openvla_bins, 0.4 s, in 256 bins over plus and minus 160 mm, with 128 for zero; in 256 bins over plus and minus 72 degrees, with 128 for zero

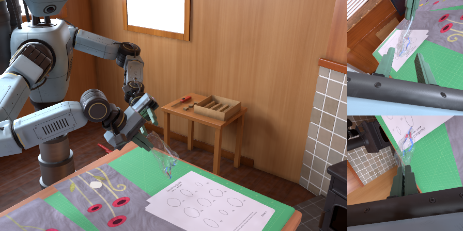R -75 88 1049, 61 55 57, -67 74 0, 2. L -80 38 1186, 32 59 -74, -70 67 23, 40. Camera 661, 1 -91 -42

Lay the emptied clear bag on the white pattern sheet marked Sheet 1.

162 131 98 129 135 128 0 113 104 155 136 112 135 92
